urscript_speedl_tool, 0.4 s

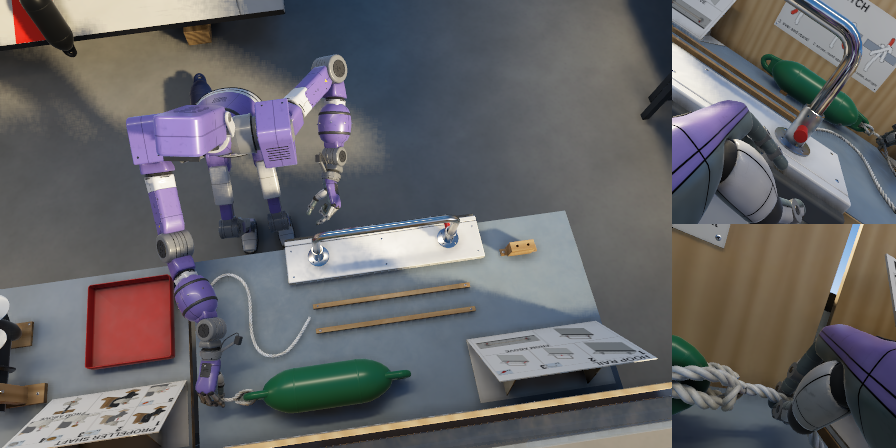R -395 1636 76, 19 77 -61, -26 -56 -79, 0, tips 15 44 123, 22 50 126, 4 43 123, -13 47 122. L -125 1643 677, -68 37 -63, -65 8 75, 20, tips 15 -23 124, 15 -72 126, 6 -44 74, -10 -41 66. Base. Camera 1689, -3 93 37, 100 3 0

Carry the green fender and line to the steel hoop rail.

speedl(in_tool([0.057, 0.062, -0.101, -0.03, -0.04, -0.09]), a=5) # right
rq_move(255) # right
set_thumb([0.000, 0.000, 0.000]) # right
set_index([0.000, 0.000, 0.000]) # right
set_middle([0.000, 0.000, 0.000]) # right
set_ring([0.000, 0.000, 0.000]) # right
speedl(in_tool([0.000, 0.000, 0.000, 0.00, 0.00, 0.00]), a=5) # left
rq_move(201) # left
set_thumb([0.000, 0.000, 0.000]) # left
set_index([0.000, 0.000, 0.000]) # left
set_middle([0.000, 0.000, 0.000]) # left
set_ring([0.000, 0.000, 0.000]) # left
set_base([0.000, 0.000, 0.000])
